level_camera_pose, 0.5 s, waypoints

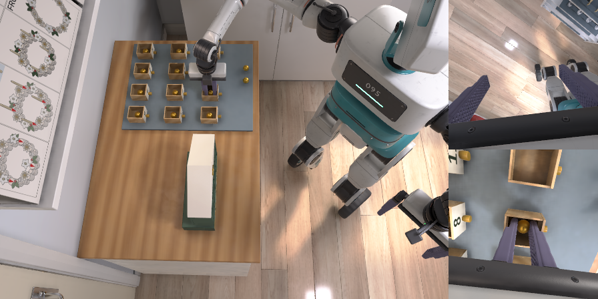R -96 1248 762, 0 100 0, 100 0 -3, 21. L 414 943 169, 0 100 0, -65 0 76, 128. Base. Camera 2126, -3 92 39, 100 3 0
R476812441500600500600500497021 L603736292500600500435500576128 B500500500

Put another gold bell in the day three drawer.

R476810441500600500600500497036 L604736292 B500500501
